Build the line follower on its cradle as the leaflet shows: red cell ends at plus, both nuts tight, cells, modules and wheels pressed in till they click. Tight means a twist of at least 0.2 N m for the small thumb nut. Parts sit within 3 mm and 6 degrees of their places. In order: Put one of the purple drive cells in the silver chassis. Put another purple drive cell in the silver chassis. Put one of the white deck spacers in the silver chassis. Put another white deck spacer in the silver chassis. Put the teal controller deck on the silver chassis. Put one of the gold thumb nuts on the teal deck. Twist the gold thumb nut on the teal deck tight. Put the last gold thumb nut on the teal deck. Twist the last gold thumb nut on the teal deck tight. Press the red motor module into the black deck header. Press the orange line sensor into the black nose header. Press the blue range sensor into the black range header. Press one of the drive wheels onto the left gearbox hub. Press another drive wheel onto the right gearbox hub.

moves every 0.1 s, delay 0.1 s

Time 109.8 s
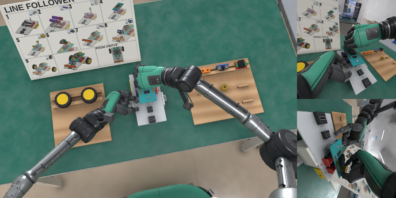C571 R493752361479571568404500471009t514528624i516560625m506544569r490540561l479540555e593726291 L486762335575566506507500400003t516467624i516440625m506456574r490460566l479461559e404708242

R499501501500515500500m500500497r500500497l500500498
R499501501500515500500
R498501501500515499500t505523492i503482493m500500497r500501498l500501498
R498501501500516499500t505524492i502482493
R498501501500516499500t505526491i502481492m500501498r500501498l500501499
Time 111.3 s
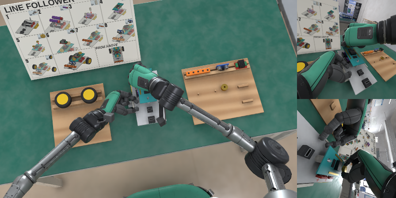C571 R493752362513571569402500519009t513529624i516560624m507545562r490544556l478542551e583734286 L486762335575566506507500400003t516466624i516441625m506456574r490460566l479461559e404708242

R498500501500514499500t509536484i505471486
R498501501500514499500t510539481i506468483
R499500501500514500500 Li499497501
R499500501500514500500i506469484
R499500502500514499500
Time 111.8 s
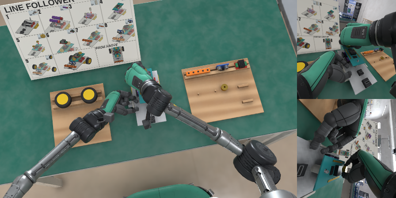C571 R492752362527571565408500539009t513529624i516560624m507545562r490544556l478542551e574736285 L486762335575566505507500400003t516466624i516440625m506456574r490460566l479461559e404708242

R499500501500514499500 Lt491502500
R499500501500511499500
hold
hold
Rt509531488i504476490
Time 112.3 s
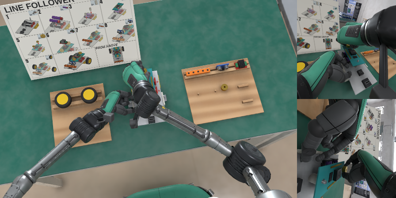C571 R492752362537571560415500553009t512528624i516560624m507545562r490544556l478542551e569736284 L486762335575566506507500400003t516466624i516440625m506456574r490460566l479461559e404708242

R500501501500500500500t503511497i501491497
Rt500499500i500501500
R500498501t500499500 Li499497501
R502485501499500500500t501499500i500502500
R509473501497499501500t501499500i500502500e507491510
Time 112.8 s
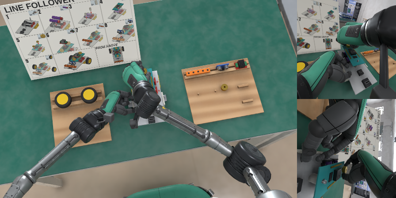C571 R492750362537571560415500552013t512526625i516563625m507545562r490544556l478542551e569735285 L486762335575566506507500400003t516466624i516440625m506456574r490460566l479461559e404708242

R531477500491497503500t501494499i500505500m500499502r500499501l500499501e530492509
R555491499485494506500t501494500i499508501m500499505r500499502l501497503e550497502 Li499496501
R571503498481492508500t502497500m500499506r500498506l501498505e561500492
R575509498479492509500t502500500m500500506r500499504
R575513498479492508500m500500506r500499506 Lt491503500
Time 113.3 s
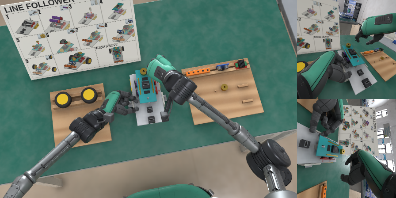C571 R522747360522588542409503541021t514521624i515570625m507544570r490541561l479539556e592733284 L486762335575566506507500400003t516466624i515439626m506456574r490460566l479461559e404708242

R574517498479492508500t501501500i500501500m500500502r500499505l500500502
R573521497480492508500m500500502r500498503
R572525498480492509500m500500502r500500502l500500502
R568527498481493508500r500500501 Lt491503501
R562526499482494507500l500500502
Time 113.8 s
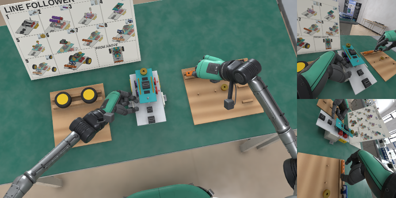C571 R553757358506599515404502528021t515522624i515571625m507544573r490540566l478539558e613729276 L486761335575566506507500400003t516466624i515439626m506456574r490460566l479461559e404708242

R548520499486495506500
R533514499490496504500 Li499498500
R517508500 Li499499500
R508504501498499500500
R502501501499500500500 Lt491504499
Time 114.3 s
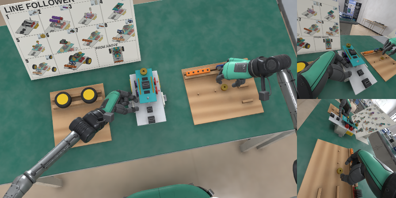C571 R568764357500600501402500522021t515522624i515571625m507544574r490540566l478539559e616727276 L486761335575566506507500400004t516466625i515438626m506456574r490460566l479461559e404708242

Li499500500
hold
R500501501 Li499500500
Lt492503500
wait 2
R499508500 Li499500500
R498516500 Li500501500
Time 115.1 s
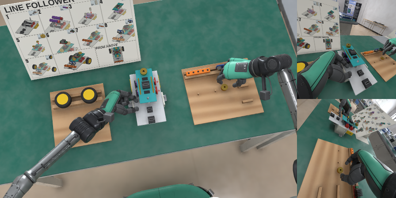C571 R568766357500600500403500522021t515522624i515571625m507544574r490540566l478539559e615727276 L486761335575566506507500400005t516467624i515439626m506456574r490460566l479461559e404708242

R499520499
R499518500 Li500501499
R500515501 Lt492502500
R500512501
R500507500
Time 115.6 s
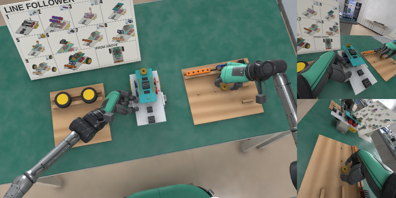C571 R568773357500600500403500522021t515522624i515571625m507544574r490540566l478539559e614730275 L486762335575566506507500400003t516467624i516440625m506456574r490460566l479461559e404708242

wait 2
Li499499501
hold
Rt500505500i500496500
hold
Rt500505500i500496500
Rt500504500i500496500 Li499498500
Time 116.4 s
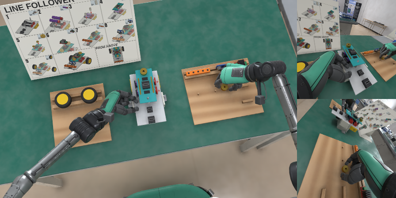C571 R568773357500600500403500522015t515526624i515568625m507544574r490540566l478539559e614730275 L486762335575566506507500400003t516467624i516441625m506456574r490460566l479461559e404708242

Rt500504500i500496500
Rt500504500i500495500
Rt500501500i499500500 Li499498501
Rt500503499i500496499
Rt500508498i501491498m500500498r500500497l501500498
